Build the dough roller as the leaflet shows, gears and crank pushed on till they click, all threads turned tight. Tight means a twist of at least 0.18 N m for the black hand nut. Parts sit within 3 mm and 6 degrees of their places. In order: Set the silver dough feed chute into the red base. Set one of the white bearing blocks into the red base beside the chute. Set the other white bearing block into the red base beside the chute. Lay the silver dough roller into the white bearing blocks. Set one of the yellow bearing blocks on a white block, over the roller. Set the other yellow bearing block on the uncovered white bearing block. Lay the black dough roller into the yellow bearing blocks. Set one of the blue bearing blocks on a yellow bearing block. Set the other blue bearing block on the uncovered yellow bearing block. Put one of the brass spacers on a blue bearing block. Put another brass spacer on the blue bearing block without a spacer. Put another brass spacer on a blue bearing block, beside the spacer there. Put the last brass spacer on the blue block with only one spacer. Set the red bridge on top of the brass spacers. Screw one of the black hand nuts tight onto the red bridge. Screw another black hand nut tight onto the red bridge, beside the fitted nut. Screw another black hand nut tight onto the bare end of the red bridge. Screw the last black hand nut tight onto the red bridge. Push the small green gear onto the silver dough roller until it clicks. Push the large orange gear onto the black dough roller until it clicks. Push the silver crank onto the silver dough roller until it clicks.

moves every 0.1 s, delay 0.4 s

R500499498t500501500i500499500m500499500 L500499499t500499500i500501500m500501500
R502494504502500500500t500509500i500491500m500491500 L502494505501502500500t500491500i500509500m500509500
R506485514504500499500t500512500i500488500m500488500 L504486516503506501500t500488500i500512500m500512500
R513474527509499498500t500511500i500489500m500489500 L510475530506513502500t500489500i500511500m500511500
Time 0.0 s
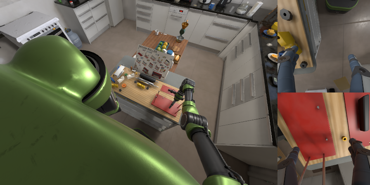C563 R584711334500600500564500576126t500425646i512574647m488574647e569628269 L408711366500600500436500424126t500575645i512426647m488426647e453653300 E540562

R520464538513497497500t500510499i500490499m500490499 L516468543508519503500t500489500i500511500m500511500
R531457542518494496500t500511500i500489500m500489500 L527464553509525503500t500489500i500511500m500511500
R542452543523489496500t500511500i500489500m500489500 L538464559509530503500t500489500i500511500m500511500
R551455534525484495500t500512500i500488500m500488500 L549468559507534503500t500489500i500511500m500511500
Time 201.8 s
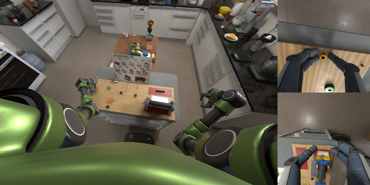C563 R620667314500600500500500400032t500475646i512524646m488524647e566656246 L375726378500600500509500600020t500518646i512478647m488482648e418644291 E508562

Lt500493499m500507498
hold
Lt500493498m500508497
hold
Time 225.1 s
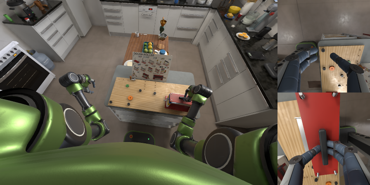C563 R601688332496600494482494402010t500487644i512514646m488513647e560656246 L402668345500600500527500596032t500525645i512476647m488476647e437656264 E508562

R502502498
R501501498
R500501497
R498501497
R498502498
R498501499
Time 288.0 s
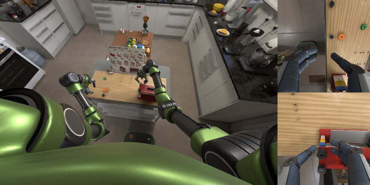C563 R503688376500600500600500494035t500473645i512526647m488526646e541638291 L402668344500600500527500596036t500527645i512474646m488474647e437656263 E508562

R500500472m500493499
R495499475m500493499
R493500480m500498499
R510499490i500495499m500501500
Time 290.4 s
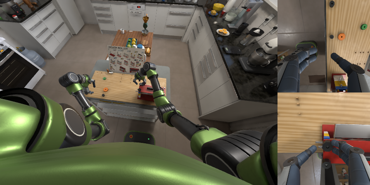C563 R500687369500600500600500494038t500473646i512529647m488527647e541642285 L402668344501600500527500596036t500527645i512474646m488474647e436656263 E508562

R513500513i500498500
R500499516i500501500
R500499519
R506499519t500503499
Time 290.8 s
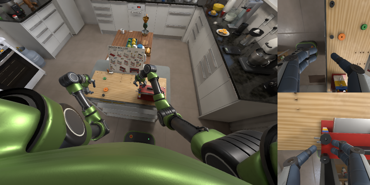C563 R503687365500600500600500494036t500473646i512527647m488526646e543644281 L402668344501600500527500596036t500527645i512474646m488474647e437656264 E508562

R508499517t500504499
R492499516
R474499514t500505499
R475498505t500503499
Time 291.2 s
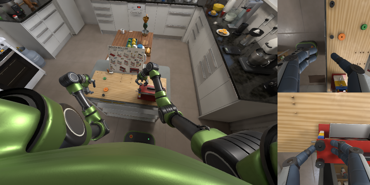C563 R505687371500600500600500494039t500470646i512526647m488526646e543642286 L402668345501600500527500596036t500527645i512474646m488474647e437656264 E508562

R489499493t500499500
R500499482
R501500476m500497500
R500499473m500495499
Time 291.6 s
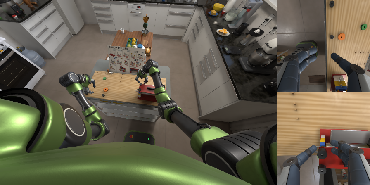C563 R503688376500600500600500494036t500473645i512526647m488526646e541637291 L402668344500600500527500596036t500527645i512474646m488474647e437656263 E508562

R500500472m500493499
R495499475m500493499
R494500480m500498500
R510499491i500495499m500501500
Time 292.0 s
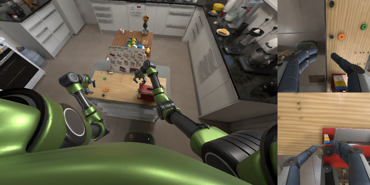C563 R501687373500600500600500494039t500473645i512526647m488531647e540639288 L402668344501600500527500596036t500527645i512474646m488474647e437655263 E508562

R530500500i500493499
R533500504i500493499
R521500503i500498500
Ri500501500
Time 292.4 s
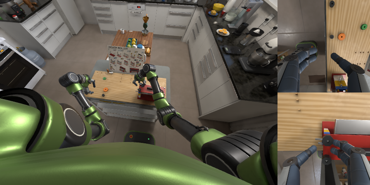C563 R499687366500600500600500494038t500473645i512532647m488525646e541644282 L402668344501600500527500596036t500527645i512474646m488474647e436656264 E508562

Rt500503500
Ri500501500
Rt500505499
R499499504t500505499
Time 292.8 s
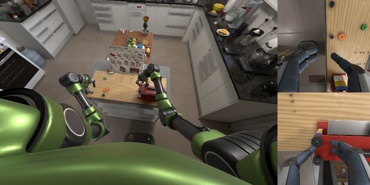C563 R507688366499600500600501494038t500470646i512525646m488526646e544644281 L402668344501600500527500596036t500527645i512474646m488474647e437656264 E508562

R495499509t500506499
R495499515
R498499520t500506499
R505499520
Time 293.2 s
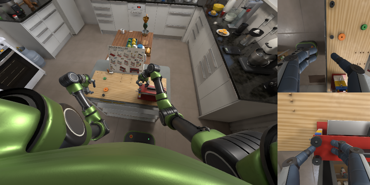C563 R508687366499600500600500494039t500470646i512526646m488526646e545644282 L402668344501600500527500596036t500527645i512474646m488474647e437656264 E508562

R510499519t500506499
R498500518t500507499
R477500516t500507499
R474498507
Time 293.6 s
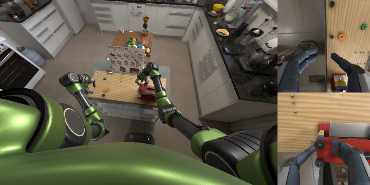C563 R506687370500600499600500495038t500471646i512526646m488526646e543642286 L402668345501600500527500596036t500527645i512474646m488474647e437656265 E508562

R486498494t500498500
R498499483t500496500
R500499476
R500499474m500496499
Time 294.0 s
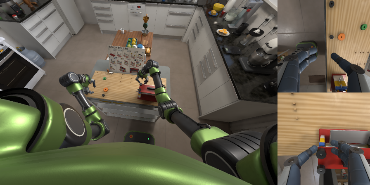C563 R504688376500600500600500494033t500476645i512526646m488526646e542638291 L402668344501600500527500596036t500527645i512474646m488474647e437655263 E508562

R500500472m500493499
R497500476m500493499
R492500479m500497500
R506499488i500494499m500501500
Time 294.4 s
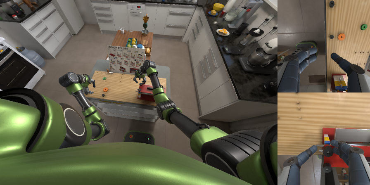C563 R501687374500600500600500494038t500474645i512526646m488531647e540639289 L402668344501600500527500596036t500527645i512474646m488474647e437656263 E508562

R527499499i500493499
R530499508i500492499
R516500512i500498499
R502499515i500501500
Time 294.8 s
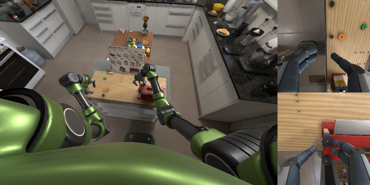C563 R499687366500600500600500494038t500473645i512531647m488525646e541643282 L402668344501600500527500596036t500527645i512474646m488474647e436656264 E508562

R500499519t500501500
R505499519
R509499518t500504500
R496499516
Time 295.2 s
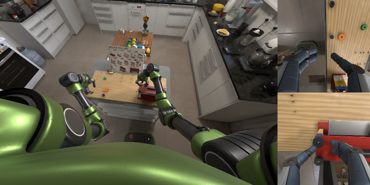C563 R506687367499600500600501494036t500472645i512524646m488526646e544644283 L402668344501600500527500596036t500527645i512474646m488474647e437656264 E508562

R476499515t500505499
R473499507
R486499495t500501500
R499499484t500499500
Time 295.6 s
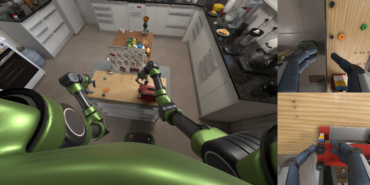C563 R507687373500600500600500494039t500470646i512526646m488526646e544640288 L403668344501600500527500596036t500527645i512474646m488474647e437656264 E508562

R501499477m500497500
R500499474m500495499
R500500472m500493499
R497500475m500493499
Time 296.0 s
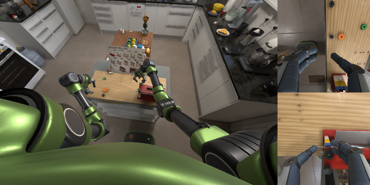C563 R500687377500600500600500494036t500474645i512526646m488529647e540637292 L402668344501600500527500596036t500527645i512474646m488474647e437656263 E508562

R492500479m500497500
R497500495i500495499m500501500
R510499514500499500500i500493499
R515499521500486500500i500491499
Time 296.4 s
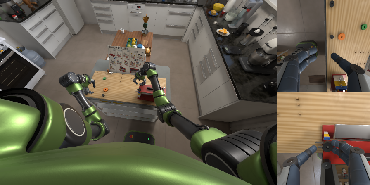C563 R500687369500600500600500494038t500473645i512529647m488527647e541642285 L402668344501600500527500596036t500527645i512474646m488474647e436656263 E508562

R512499516500470500500i500491498
R505499505500468500500i500495499
R502499500500479501500i500501500
hold
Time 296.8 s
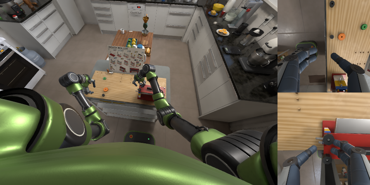C563 R500688367500600500600500494038t500473645i512531647m488525646e541643284 L402668344501600500527500596036t500527645i512474646m488474647e437656264 E508562

Ri500503501
hold
Rt500502500i500498500m500498500
Rt500504500i500495500m500495500
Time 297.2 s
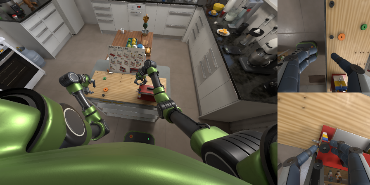C563 R503688370500600500597500524035t500473645i512523646m488526646e541638290 L402668344501600500527500596036t500527645i512474646m488474647e437655263 E508562

R501500499
Rt500504500i500495500m500495500
Rt500504500i500495500m500495500
Rt500504500i500495500m500495500
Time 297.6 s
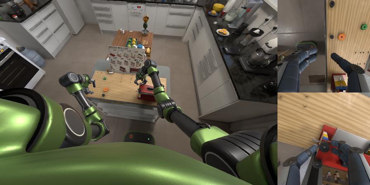C563 R503687371499600500597501526035t500473645i512526647m488526646e541637291 L402668344501600500527500596036t500527645i512474646m488474647e437656264 E508562

Rt500504500i500495500m500501500
Rt500501499i500498499m500498499
R500499499500501499500t500509497i500492497m500492497
R501499499500515499500t500513495i500489496m500488496
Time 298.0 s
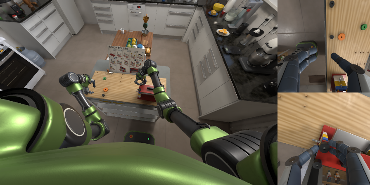C563 R503688371499600500597501525025t500478645i512520647m488521647e541638291 L402668344501600500527500596036t500527645i512474646m488474647e437656263 E508562

R501499499500532500500i500489496
R501499499500547500500t500513495i500488496m500488496
R501499499500554501500t500515494i500487495m500487496
R501499499501556500500t500517493i500486495m500486495
R501499499501556500500t500518492i500485494m500485495
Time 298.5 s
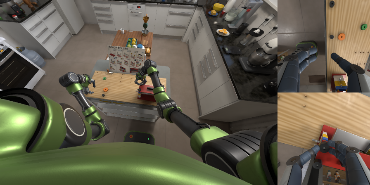C563 R503688371500600500598500522020t500481645i512518646m488519646e541638291 L402668344501600500527500596036t500527645i512474646m488474647e437656264 E508562

R501498499501555500500
R501498499501554500500
R500498499501541501500
R500498499501524501500
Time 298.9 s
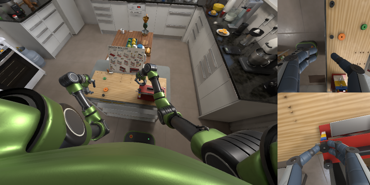C563 R503688371500600499594500465019t500481644i512517646m488518646e542644282 L402668344501600500527500596036t500527645i512474646m488474647e437656264 E508562

hold
hold
hold
Rt500515494i500487495m500487495
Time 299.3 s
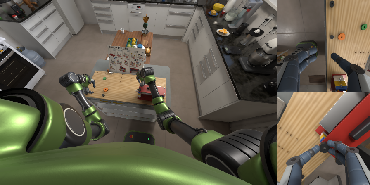C563 R503688371500600500557500418019t500482644i512517646m488518646e541647276 L402668344501600500527500596036t500527645i512474646m488474647e437656264 E508562

R500497498t500506498i500494498m500494498
Rt500499500i500501500m500501500
R500498498500498500500t500498500i500502500m500502500
R500499498500481499500t500497500i500503500m500503500
R500499498500460499500t500497500i500503500m500503500
R500499498500445500500t500495500i500506500m500505500
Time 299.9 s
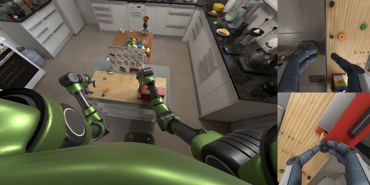C563 R503688371499600500550500414020t500481644i512517646m488519646e540647275 L402668344501600500527500596036t500527645i512474646m488474647e437656264 E508562

R500499499500439501500i500506500
R501499499500438501500t500497501i500504500
R501499499500441501500t500498501
R501499499500458501500
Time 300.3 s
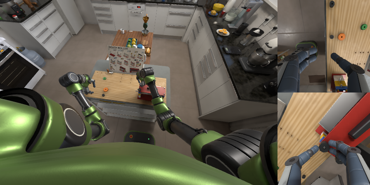C563 R503688371500600500565500424027t500478645i512521647m488522646e541646277 L402668344501600500527500596036t500527645i512474646m488474647e437656264 E508562

hold
hold
R501499498500499500500
hold
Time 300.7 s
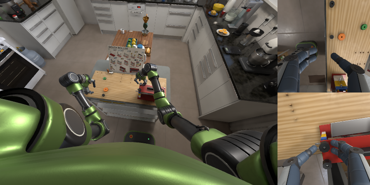C563 R503688371500600500599500486035t500473645i512526647m488526647e542642285 L402668344501600500527500596036t500527645i512474646m488474647e437656264 E508562

Rt500504500i500495500m500496500
Rt500505500m500495500
R501500499t500505500i500495500m500495500
Rt500505500i500495500m500495500
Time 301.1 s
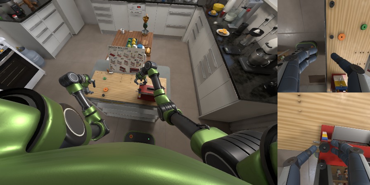C563 R503687371500600500600500505036t500473646i512526647m488526647e542640288 L402668344501600500527500596036t500527645i512474646m488474647e437656264 E508562

Rt500505500i500495500m500495500
Rt500505500i500495500m500501500
Rt500500499i500494500m500501500
Rt500505498i500496499m500495499
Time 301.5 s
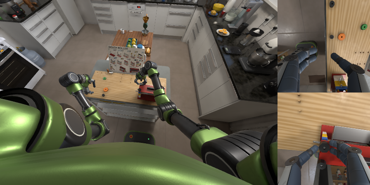C563 R503688371500600500600500505027t500477646i512522647m488522647e541640288 L402668344501600500527500596036t500527645i512474646m488474647e437656264 E508562

R501499499500503500500t500512495i500491496m500489497
R501499499500520500500t500513496
R501499499500540500500t500514495i500490496m500490497
R501499499500555500500m500489496
R501499499501561500500t500516494i500489496m500488496
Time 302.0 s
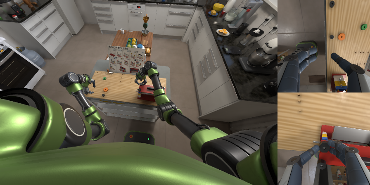C563 R503688371500600500600500505022t500480645i512518647m488521647e541640288 L402668344501600500527500596036t500527645i512474646m488474647e437656264 E508562

R501499498501563500500t500518493i500488495m500486495
R500498496501560501500t500519492m500482494
R498498495501543501500i500493497m500480493
Ri500496498
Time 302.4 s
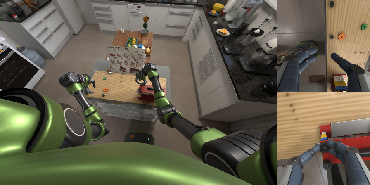C563 R503688371500600499595500470019t500482645i512516646m488519647e542643283 L402668344501600500527500596036t500527645i512474646m488474647e437655263 E508562

Rm500478492
hold
Ri500499499
Rt500513494m500483494 L499501499t500502500i500498500m500498500
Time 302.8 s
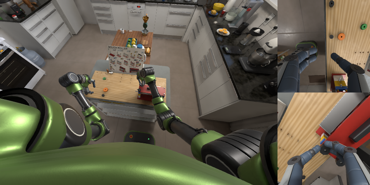C563 R503688371500600500556500417015t500483645i512510644m488522647e540647275 L402668344500600500527500596036t500527645i512474646m488474647e436655263 E508562

R494498494t500505499i500499500m500494499 L499509501500503500500
R494497494t500499500i500501500m500501500 L499520505500506500500
Rt500498500i500502500m500502500 L499535510500509500500
R495496495t500497500i500503500m500503500 L499546514500511500500
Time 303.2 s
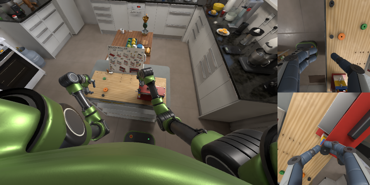C563 R504688371500600501550500414015t500484644i512509644m488522647e540647275 L402667344500600500527500596036t500527645i512474646m488474647e436656263 E508562

R497491496t500497499i500503499m500504499 L499554516500511500500
R501484495499501500500t500494500i500512501 L499556518501511500500
R515478491499503500500t500493500i500514501m500501500 L500558519501511500500
R533476485500505500500t500496500 L500557519501511501500
